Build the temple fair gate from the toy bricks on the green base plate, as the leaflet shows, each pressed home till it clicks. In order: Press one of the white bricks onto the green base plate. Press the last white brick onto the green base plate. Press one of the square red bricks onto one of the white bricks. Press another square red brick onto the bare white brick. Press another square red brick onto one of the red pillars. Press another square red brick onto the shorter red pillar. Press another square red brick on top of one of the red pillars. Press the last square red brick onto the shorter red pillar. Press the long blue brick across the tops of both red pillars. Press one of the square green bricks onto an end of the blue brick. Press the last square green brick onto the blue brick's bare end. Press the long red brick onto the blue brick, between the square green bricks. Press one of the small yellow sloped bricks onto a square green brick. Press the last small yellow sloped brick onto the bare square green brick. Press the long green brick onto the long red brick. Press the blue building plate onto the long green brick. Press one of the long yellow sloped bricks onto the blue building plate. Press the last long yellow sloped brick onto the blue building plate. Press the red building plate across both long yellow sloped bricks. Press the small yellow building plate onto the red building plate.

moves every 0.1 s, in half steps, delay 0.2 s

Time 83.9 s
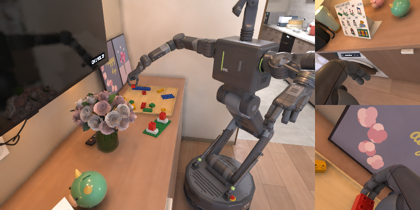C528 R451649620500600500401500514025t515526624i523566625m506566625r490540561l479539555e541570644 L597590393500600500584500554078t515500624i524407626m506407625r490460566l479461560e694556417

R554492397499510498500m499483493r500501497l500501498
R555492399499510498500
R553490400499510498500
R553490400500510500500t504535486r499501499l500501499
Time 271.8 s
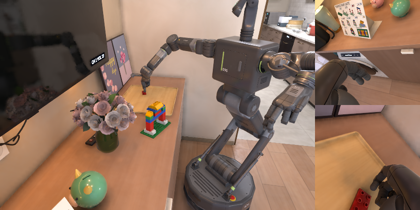C528 R470666628500600500484500599034t515513610i515580611m506543574r490540566l478539560e529571635 L597591393500600500584500554078t515500624i524407626m506407625r490460566l479461560e695547419

R501512497t501505497i501495497
R499506498t501505497i501495497
R500504500t500503500i500497500l501500499
R498506501t500505499i501494499m500500497r500500498l501500497
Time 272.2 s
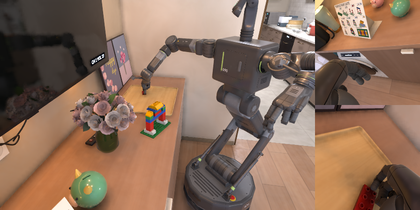C528 R471670628500600500484500599030t516516607i516578608m506543574r490540566l478539560e527573634 L597591392500600500584500554078t515500624i524407626m506407625r490460566l479461560e694547419

Rt500509499i501490498r500500497
Rm500500497r500500497l501500497
Rt500510498i502489497m500500497r500500497l501500497
Rm500500497r500500497
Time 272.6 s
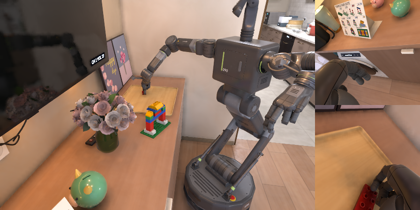C528 R471670628500600500484500599029t516516607i516578608m506543572r490540564l479539557e527573634 L597591392499600500584500554078t515500624i524407626m506407625r490460566l479461560e695547419

Rt500511498m500500497r500500497l500500498
R500502500m500500497r500500497l500500498
R500494500
R499476498m500500497r500501497l500501498
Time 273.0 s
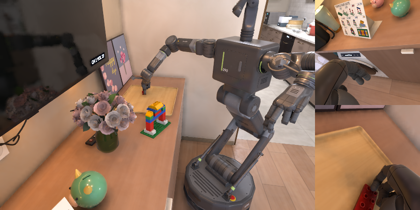C528 R471670628500600500484500599029t516516607i516578608m506544568r490540560l479539554e527573634 L597591392499600500584500554078t515500624i524407626m506407625r490460566l479461560e694547419

R498450494
R504428480500504500500
R509412459500512500500m500501498r499501499l500501499
R513416432500516500500
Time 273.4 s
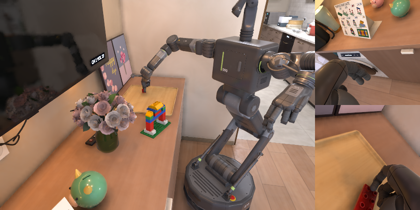C528 R470664628500600500484500599029t516516608i516578608m506544565r491541557l479540552e529572636 L596591393500600500584500554078t515500624i524407626m506407625r490460566l479461560e694547419

R514428411500518500500
R518446397502520499500r500502499l500501499
R520454390501520497500
R522458389499520498500
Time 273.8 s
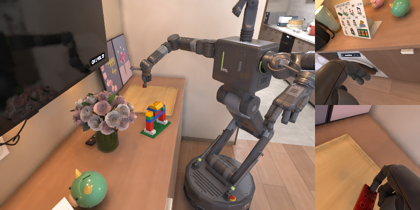C528 R474648614499600500495500600030t516516608i516578608m506545563r490542556l478541551e530571636 L597591393500600500584500554078t515500624i524407626m506407625r490460566l479461560e694547419

R521458387499518498500e448486446
R522458389499518498500e444482434
R521458387500520500500e447484431
R522458389500520500500e450482426
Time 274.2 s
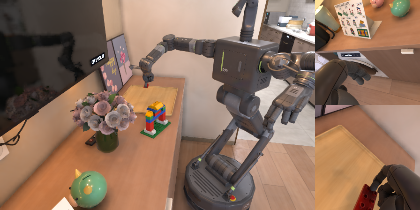C528 R478640592500600500509500600030t516516608i516578608m506545563r490543556l478542550e521569627 L597591392500600500584500554078t515500624i524407626m506407625r490460566l479461560e694547419

R522460389499520498500e451466417
R522458389499518498500e455450410
R520458390499518498500e463438403 Le500500500
R521458392499520498500e470442398
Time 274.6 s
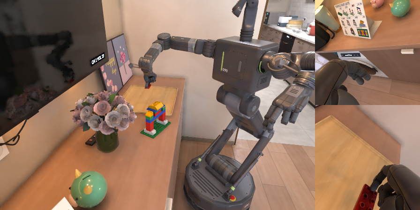C528 R483632569500600500522500597030t516516608i516578608m506545563r490543556l478542550e510565612 L597591392500600500584500554078t515500624i524407626m506407625r490460566l479461560e694547419

R523462391500520500500e477456400
R523466391500520500500e483466400
R523474387499518498500e489472398
R523486387497518499500e493486397
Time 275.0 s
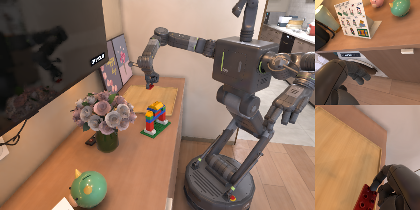C528 R487624547500600501535500594030t516516608i516578608m506545563r490543556l478542550e504554593 L597591392500600500584500554078t515500624i524407626m506407625r490460566l479461560e694548419

R523494387498518501500
R523502387500520500500
R523508391500518500500
R521520404497516499500
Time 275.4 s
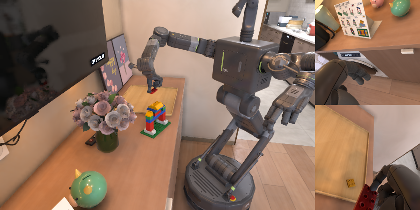C528 R492621524500600501547500588030t516516608i516578608m506545563r490543556l478542550e502550571 L597591392500600500584500554078t515500624i524407626m506407625r490460566l479461560e694548419

R514530430498512501500
R508530460
R502518487498502501500
R500504500
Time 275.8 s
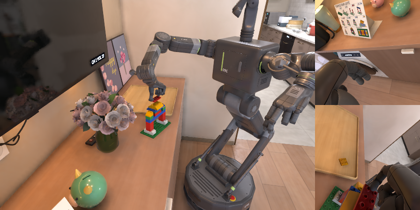C528 R496626506500600501556499583030t516516608i516578608m506545563r490543556l478542550e504555553 L597591392500600500584500554078t515500624i524407626m506407625r490460566l479461560e694548419

Rt501511497
hold
hold
hold
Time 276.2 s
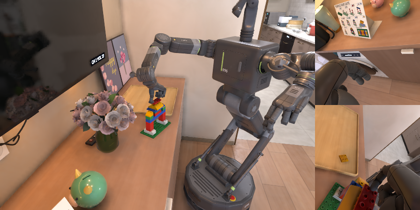C528 R496627505500600500557500582030t516517608i516578608m506545563r490543556l478542550e504557551 L596591392500600500584500554078t515500624i524407626m506407625r490460566l479461560e694548419

R499498504
R500498506
hold
hold
hold
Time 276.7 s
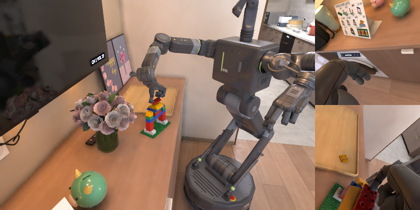C528 R496627505500600500556500583030t516517608i516578608m506545563r490543556l478542550e504557551 L597591392500600500584500554078t515500624i524407626m506407625r490460566l479461560e694548419

R500506500498498501500
R500510500498494501500
R500512500
R501506502
R503504501
